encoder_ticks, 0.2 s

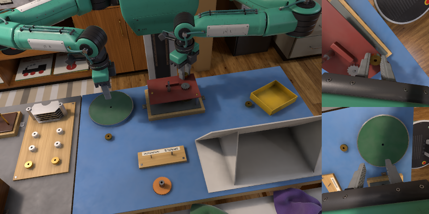R joints 94 55 -88 123 95 -94 -24, 476 -234 136, -1 -1 -100, -100 -3 1, 44. L joints 90 28 -90 127 90 -90 -43, 400 55 97, 0 1 -100, -62 78 1, 22. Torso joints 585. Base. Camera 1145 -76 784, -65 2 -76, 12 99 -7
3117,2674,1049,3442,3128,979,1777,44,3074,2371,1026,3492,3074,1019,1561,22,585,0,0,2048

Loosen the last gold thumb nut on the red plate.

3116,2674,1049,3442,3127,980,1777,44,3070,2369,1027,3489,3074,1018,1896,0,586,0,0,2048
